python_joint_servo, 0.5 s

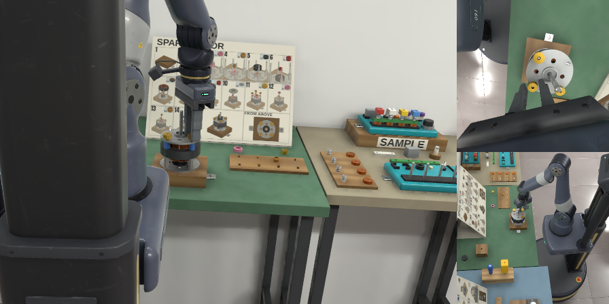R joints 32 21 121 0 39 -146, 302 -149 122, 0 0 -100, 91 41 0, 26. Torso joints 521. Base. Camera -681 -148 491, 92 -8 -38, -6 -100 7
arm.servo_j([0.552, 0.360, 2.113, 0.002, 0.673, -2.546])
arm.gripper.move(0.026)
torso.move(0.521)
base.move(0.000, 0.000, 0.000)

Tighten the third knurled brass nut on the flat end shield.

arm.servo_j([0.552, 0.360, 2.114, 0.002, 0.671, -2.549])
arm.gripper.move(0.000)
